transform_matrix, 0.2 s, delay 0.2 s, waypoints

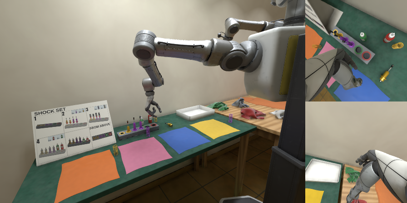R 561 31 498, 0 0 -100, 100 0 0, 104, tips 9 -10 133, 25 112 135, 7 113 135, -11 113 131. L 408 554 142, 0 -66 -75, 15 -74 65, 18, tips 15 -26 134, 16 -75 135, 7 -47 80, -11 -43 71. Base. Camera -536 626 482, 97 -4 -25, -6 -100 -6
right matrix: 0.000 1.000 -0.002 0.561 1.000 0.000 -0.003 0.031 -0.003 -0.002 -1.000 0.498; gripper: 0.104; thumb: 0.009 -0.010 0.133; index: 0.025 0.112 0.135; middle: 0.007 0.113 0.135; ring: -0.011 0.113 0.131
left matrix: 0.989 0.147 -0.002 0.408 0.109 -0.744 -0.659 0.554 -0.098 0.652 -0.752 0.142; gripper: 0.018; thumb: 0.015 -0.026 0.134; index: 0.016 -0.075 0.135; middle: 0.007 -0.047 0.080; ring: -0.011 -0.043 0.071
base: 0.000 0.000 0.000

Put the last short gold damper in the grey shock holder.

right matrix: -0.001 1.000 -0.001 0.561 1.000 0.001 -0.001 0.031 -0.001 -0.001 -1.000 0.498
left matrix: 0.944 0.224 -0.242 0.434 0.045 -0.814 -0.579 0.507 -0.326 0.536 -0.778 0.127; gripper: 0.019; middle: 0.007 -0.047 0.079
